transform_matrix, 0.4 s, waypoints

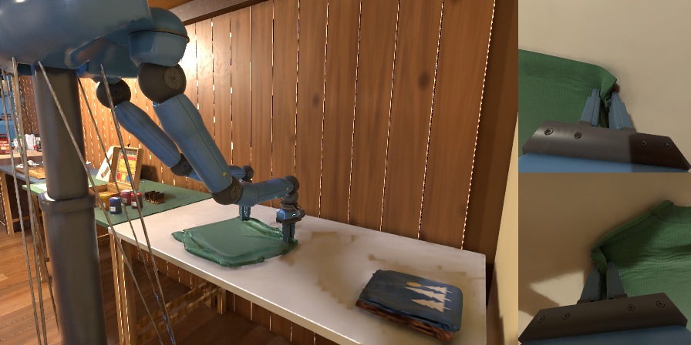R 589 -175 14, 0 0 -100, -100 9 0, 14. L 609 141 14, -5 0 -100, 99 -9 -5, 21. Base. Camera -226 -932 482, 64 74 -17, 76 -65 0
right matrix: -0.092 -0.996 0.002 0.589 -0.996 0.092 0.002 -0.175 -0.002 -0.002 -1.000 0.014; gripper: 0.014
left matrix: 0.091 0.995 -0.052 0.609 0.996 -0.091 0.000 0.141 -0.005 -0.052 -0.999 0.014; gripper: 0.021
base: 0.000 0.000 0.000

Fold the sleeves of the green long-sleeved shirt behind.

right matrix: -0.092 -0.996 -0.001 0.585 -0.996 0.092 -0.002 -0.174 0.002 0.001 -1.000 0.011; gripper: 0.008
left matrix: 0.091 0.994 -0.057 0.603 0.996 -0.090 0.003 0.141 -0.002 -0.058 -0.998 0.011; gripper: 0.011
